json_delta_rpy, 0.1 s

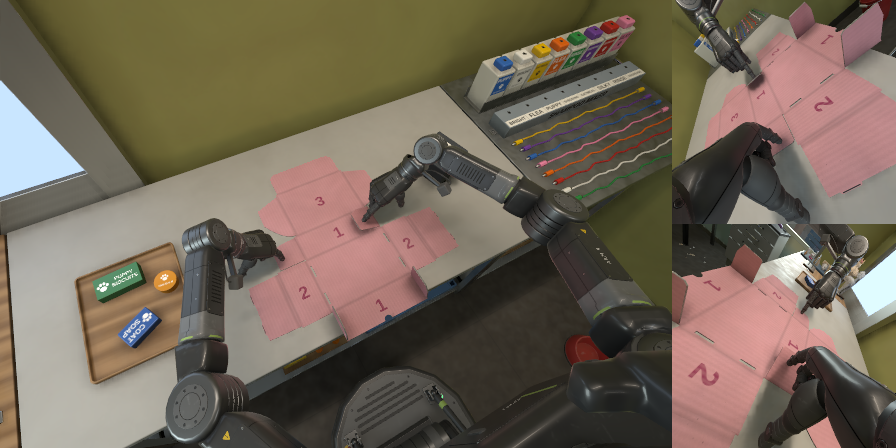R 585 -139 33, 0 0 -100, 3 100 0, 72, tips 15 -12 123, 16 106 123, 6 43 74, -10 40 66, -22 39 60. L 585 219 21, 1 11 -99, -3 99 11, 70, tips 15 12 123, 15 -102 125, 6 -44 75, -10 -40 66, -21 -39 60. Base. Camera 204 241 859, 42 -26 -87, -46 -89 4

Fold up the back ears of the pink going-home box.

{"right": {"position": {"x": 0.0, "y": 0.8, "z": -3.5}, "rotation": {"roll": -0.6, "pitch": -0.1, "yaw": -0.2}}, "left": {"grip": 0.57}}
